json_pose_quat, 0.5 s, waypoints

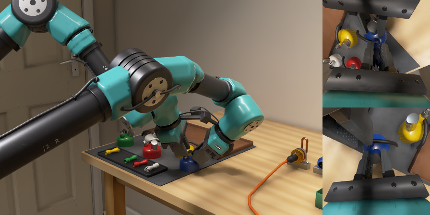R 741 -57 899, -33 60 -73, 71 67 23, 21. L 691 -37 923, 47 9 -88, -70 -57 -44, 15. Camera -9 -993 1366, 53 81 -26, 83 -55 -1
{"right": {"position": [0.741, -0.057, 0.899], "rotation": [0.282, -0.331, -0.868, -0.238], "gripper": 0.021}, "left": {"position": [0.691, -0.037, 0.923], "rotation": [0.153, -0.864, 0.437, -0.196], "gripper": 0.015}}

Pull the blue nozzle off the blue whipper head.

{"right": {"position": [0.741, -0.057, 0.898], "rotation": [0.282, -0.332, -0.869, -0.235], "gripper": 0.000}, "left": {"rotation": [0.113, -0.931, 0.267, -0.222], "gripper": 0.000}}
